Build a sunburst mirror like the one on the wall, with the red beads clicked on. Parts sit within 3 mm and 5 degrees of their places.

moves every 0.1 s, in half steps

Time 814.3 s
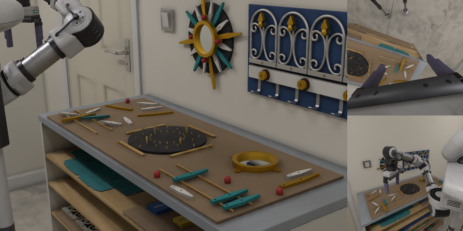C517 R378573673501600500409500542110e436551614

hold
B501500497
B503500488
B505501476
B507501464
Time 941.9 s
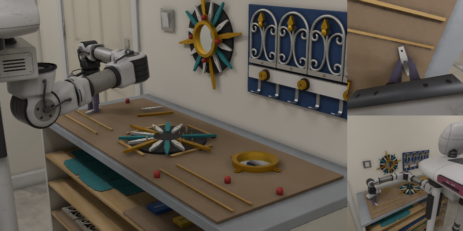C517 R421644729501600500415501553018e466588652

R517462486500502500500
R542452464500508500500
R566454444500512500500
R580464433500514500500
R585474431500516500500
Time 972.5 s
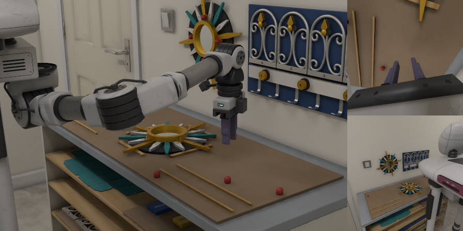C517 R535628582500600500550500586032e468585525

R556504404500514500500
R556506404498512499500
R555510406498512499500
R555512406500512500500
R555514406500512500500
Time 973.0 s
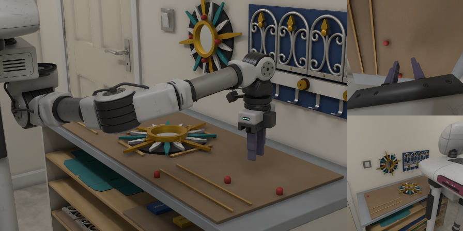C517 R549630556499600500560500580032e467586523

R554518408498512499500
R552522412499512497500
R542526429501510498500
R529526454
R517520477498502499500
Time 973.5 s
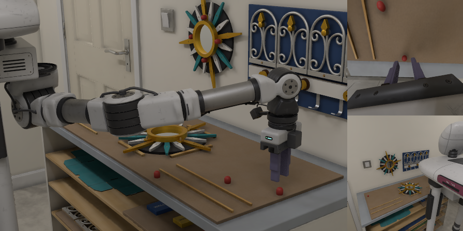C517 R559635538500600501566500575032e471589527

R506510492
hold
hold
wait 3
R501500503
hold
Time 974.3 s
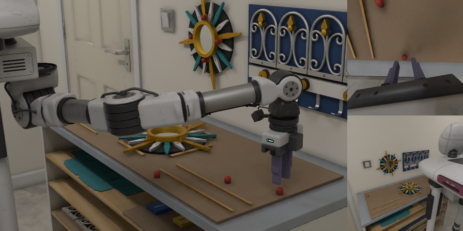C517 R560636537500600500567500575032e471589527

R502500501
hold
hold
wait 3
R498518499
R499534497499500497500
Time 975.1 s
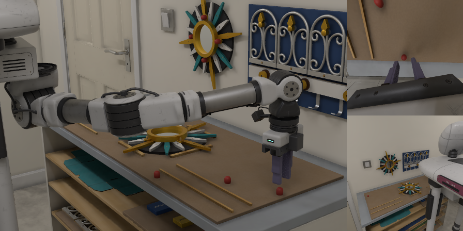C517 R560637537500600500567500575032e471590527

R499540497
R500532500
R500518500
hold
hold
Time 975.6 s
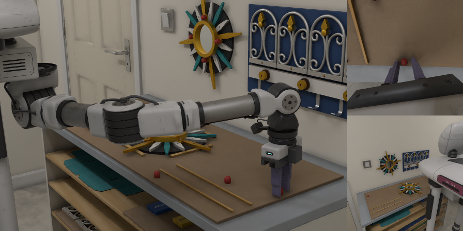C517 R560644537501600499567500575032e470593526

R498500499500500500468
hold
R500500500
hold
hold
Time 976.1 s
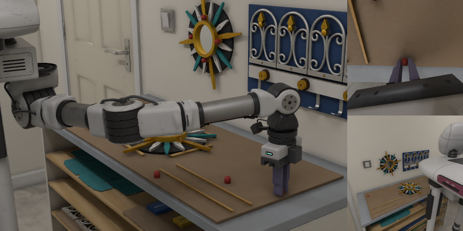C517 R560644537501600499567500575016e470593526

hold
R500498500
R499486502
R495470507
R482452527500502500500
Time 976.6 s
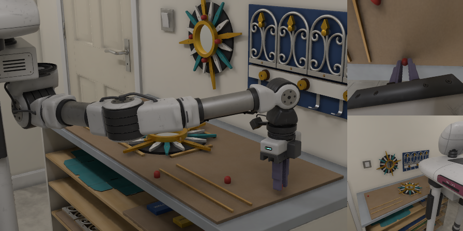C517 R559640538501600499567500575016e470592526

R465442550500504500500
R451448572500506500500
R443460584501508503500
R440472591501508503500e484494486
R439478593502508501500
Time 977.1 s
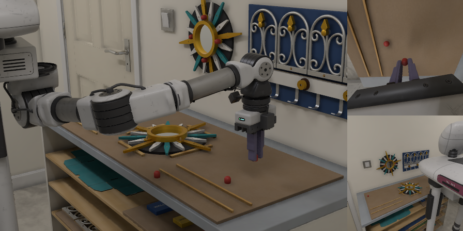C517 R546629559502600499571499570016e465586522

R436484594502508501500
R436488594501508503500
R436492594501508503500
R436494594500508500500
R436496594500508500500
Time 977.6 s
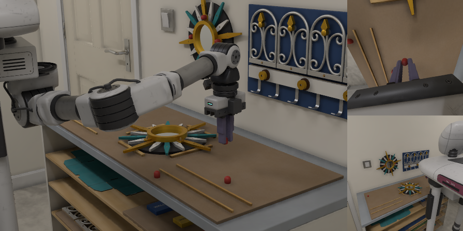C517 R529626584502600499576499565016e465584522

R436498594502508501500
R436502594501508503500
R438504595500508500500
R438506595500508500500
R437508592502508501500
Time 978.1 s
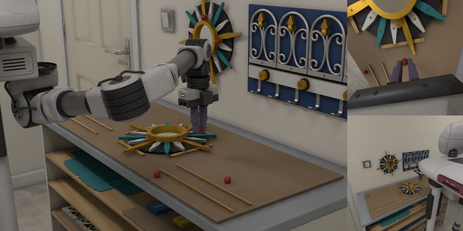C517 R513627609502600499581499559016e471581529

R439514589502508501500
R443520584502508501500
R459522563
R474520539500502500500
R488512517
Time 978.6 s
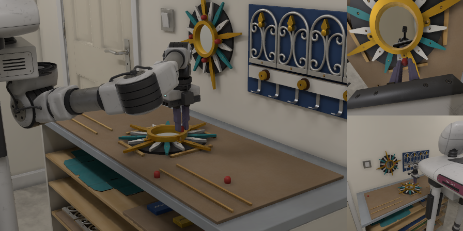C517 R502632625501600499583499555016e478580539

hold
hold
hold
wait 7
R500512500
R498522499
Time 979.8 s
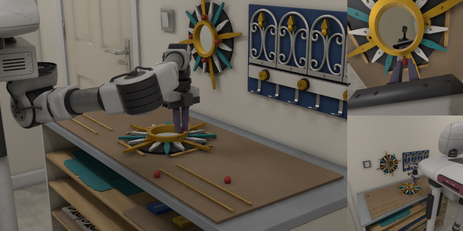C517 R502634625502600500583499555016e478580539

R498526499
R498522499
R500518500
R501514498
R501508498
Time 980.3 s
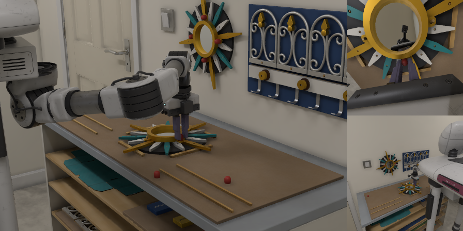C517 R502638625502600500583499555016e479583538

hold
R500502500499500502500
hold
hold
R500502500500500500510
hold
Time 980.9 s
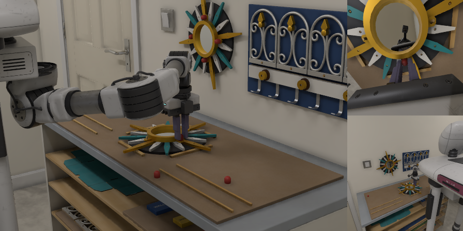C517 R502638625501600500583500555016e479583539

hold
hold
R500498500
R500484500
R499468497500502500500
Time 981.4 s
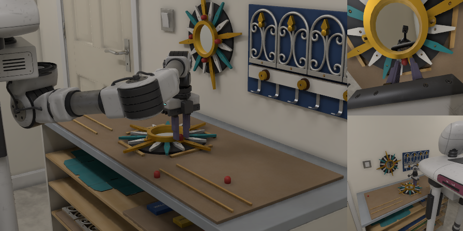C517 R502638625501600500583500555026e479583539

R494458478500508500500
R488458458500516500500
R481466430500526500500
R475476413500534500500
R472486405500538500500
